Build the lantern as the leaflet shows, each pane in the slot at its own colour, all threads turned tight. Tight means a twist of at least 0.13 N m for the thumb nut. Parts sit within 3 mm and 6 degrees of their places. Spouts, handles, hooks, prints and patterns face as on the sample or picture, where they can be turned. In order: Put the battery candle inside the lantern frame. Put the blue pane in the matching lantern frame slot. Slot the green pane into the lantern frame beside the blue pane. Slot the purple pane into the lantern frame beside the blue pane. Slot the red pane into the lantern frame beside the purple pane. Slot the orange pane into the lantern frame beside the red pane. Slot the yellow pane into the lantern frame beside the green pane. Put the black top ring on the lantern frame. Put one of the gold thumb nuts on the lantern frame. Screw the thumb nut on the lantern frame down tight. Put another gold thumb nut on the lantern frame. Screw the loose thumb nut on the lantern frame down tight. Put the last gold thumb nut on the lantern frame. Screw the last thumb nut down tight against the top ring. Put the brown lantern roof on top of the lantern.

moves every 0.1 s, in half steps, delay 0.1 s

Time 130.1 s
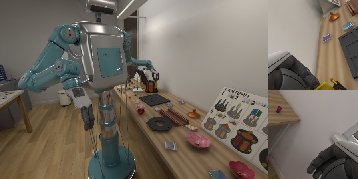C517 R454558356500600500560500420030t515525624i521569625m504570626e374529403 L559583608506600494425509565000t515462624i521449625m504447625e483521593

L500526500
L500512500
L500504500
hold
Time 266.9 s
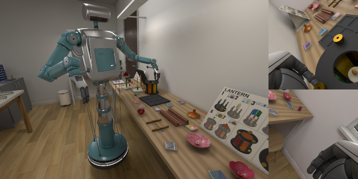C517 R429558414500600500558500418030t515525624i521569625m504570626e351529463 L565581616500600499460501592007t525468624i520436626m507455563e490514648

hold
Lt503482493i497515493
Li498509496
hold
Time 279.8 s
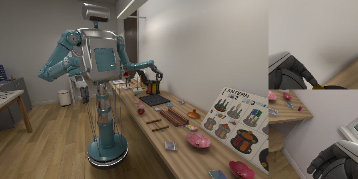C517 R429558414500600500558500418030t515525624i521569625m504570626e351529463 L569581606500600500409500458015t515475625i515432626m506457574e478540620

L502500500500518500500t500495500i501507500
L500500500500514500500t500495499i500502499
Lt500494498i501508497
Lt501485495i503517494m500500497
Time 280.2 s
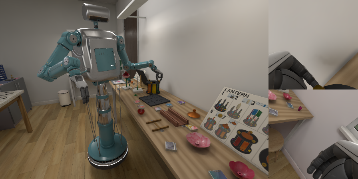C517 R429558414500600500558500418030t515525624i521569625m504570626e351529463 L570581606500600500405500469010t515471625i515436626m506457574e477538624

Lt502478492i505526490
L500500500t502476491i505526489m500500497
Li501526489m500500497
Lm500500497
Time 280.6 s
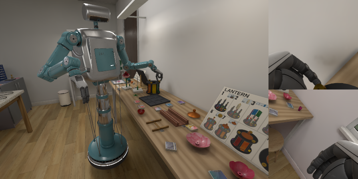C517 R429558414500600500558500418030t515525624i521569625m504570626e351529463 L570581607500600500405500470008t518470624i522438626m507457572e477538624

Li503525490m500500497
Lm500500497
hold
Lm500500497
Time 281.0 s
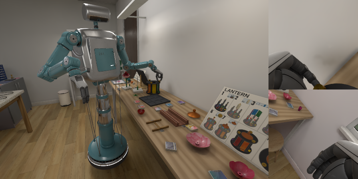C517 R429558414500600500558500418030t515525624i521569625m504570626e351529463 L570581606500600500405500470007t518470624i519438626m507457568e477538624

hold
L500500502500512500500m500500497
L500500502500530500500
L500502502500546500500
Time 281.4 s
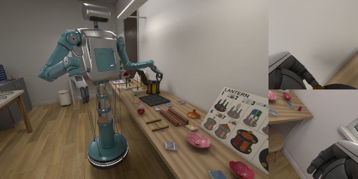C517 R429558414500600500558500418030t515525624i521569625m504570626e351529463 L570581606500600500404500473007t516470624i516438626m507457565e477538625

L500502502500552500500m500499499
L500502500500552500500
L500504500498552500500
L500504500498544500500t494477492m500499500
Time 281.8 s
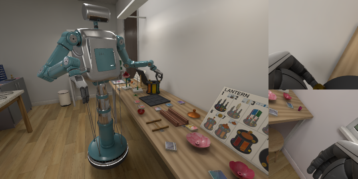C517 R429558414500600500558500418030t515525624i521569625m504570626e351529463 L570581607500600501400500502008t521469624i515438626m507456563e478532635

L500500500500490500500
Lt489478492i505526489
hold
hold
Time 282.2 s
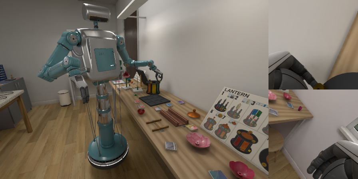C517 R429558414500600500558500418030t515525624i521569625m504570626e351529463 L570581606500600500401500512008t523469624i515437626m507455563e478531636

hold
Lt495484495i504519493
L500502500t498495499i501506499
Lt500501500i500499500
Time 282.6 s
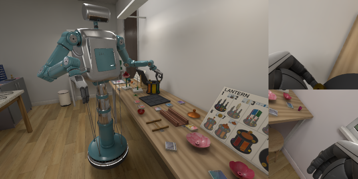C517 R429558414500600500558500418030t515525624i521569625m504570626e351529463 L570581606500600500401500511008t523469624i515437626m507455563e478531636

L500500500t499501500i499499500
Lt499502500i500498500
L500496500t499502500i500498500
L500490500t497506500i500494500m500500502
L500482500t495508500i500492499m500502504
L500474500t494505500i500494499m500501508
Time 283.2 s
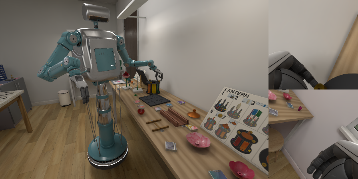C517 R429558414500600500558500418030t515525624i521569625m504570626e351529463 L570581607500600500401500512013t523473624i515434626m507455563e478531637

L500468500i500498500m500501507
L500476500t497500500m499500506
hold
Lt499500500m500500502
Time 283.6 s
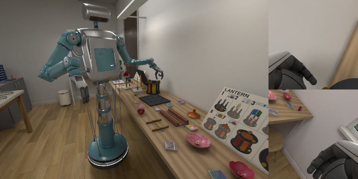C517 R429558414500600500558500418030t515525624i521569625m504570626e351529463 L570575606500600500401500512022t517479624i515427626m507457572e479529638

hold
Lm500500501
L500492500
L500476500
L500466500
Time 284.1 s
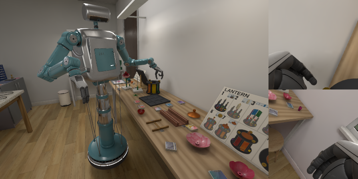C517 R429558414500600500558500418030t515525624i521569625m504570626e351529463 L570575607500600500401500512021t516479624i515428626m506457574e479529638

L500464500
L500474500
hold
hold
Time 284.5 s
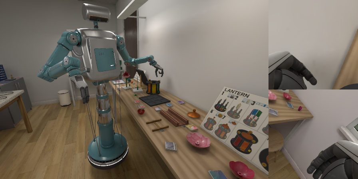C517 R429558414500600500558500418030t515525624i521569625m504570626e351529463 L570568607500600500401500512021t516479624i515428626m506457574e480528640

hold
B502499500
B507495501
B516490502
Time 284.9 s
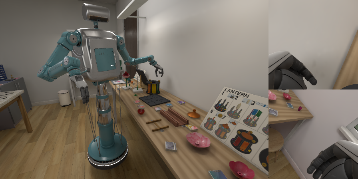C517 R429558413500600500558500418030t515525624i521569625m504570626e351529463 L570567606500600500401500512021t516479624i515428626m506457574e480527640

B524485502
B532480503
B539476504
B545472504
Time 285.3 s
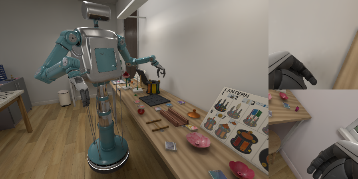C517 R435558401500600500559500419030t515525624i521569625m504570626e355529451 L574567595500600500401500511021t516479624i515428626m506457574e483527629

B550469505
B553466505
B556465505
B557464506
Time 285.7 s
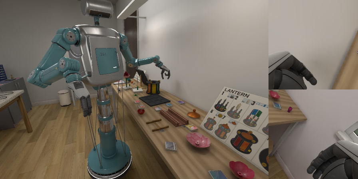C517 R445558376500600500560500420030t515525624i521569625m504570626e364529427 L581567572500600500400500509021t516479624i515428626m506457574e490527606

B558464506
B557464506
B555466505
B551468505
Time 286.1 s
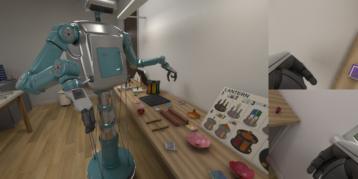C517 R456558352500600500561500421030t515525624i521569625m504570626e376529398 L589567550500600500400500508021t516479624i515428626m506457574e498527579

B546471504
B541474504
B535478503
B528483503
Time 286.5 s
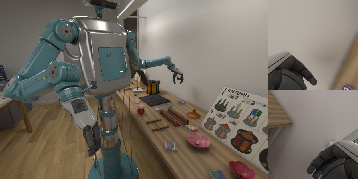C517 R467558327500600500562500422030t515525624i521569625m504570626e386529374 L598567527500600500400500506021t516479624i515428626m506457574e506527557

B520488502
B511493501
hold
hold
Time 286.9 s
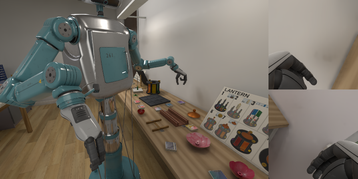C517 R471558318500600500563500422030t515525624i521569625m504570626e390529363 L601567519500600501400500506021t516479624i515428626m506457574e509527548

hold
hold
L502500498
hold
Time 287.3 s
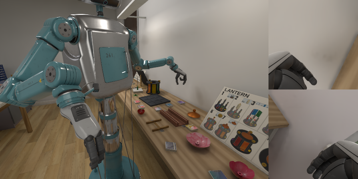C517 R471558319500600500563500422030t515525624i521569625m504570626e390529364 L600567520500600500400500506021t516479624i515428626m506457574e509527548

hold
L504508477
L510518450
L517528418
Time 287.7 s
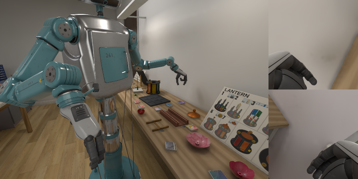C517 R471558319500600500563500422030t515525624i521569625m504570626e390529363 L601568517500600500400500506021t516479624i515428626m506457574e510528547

L522536397
L524538385
L523540381
L523540381
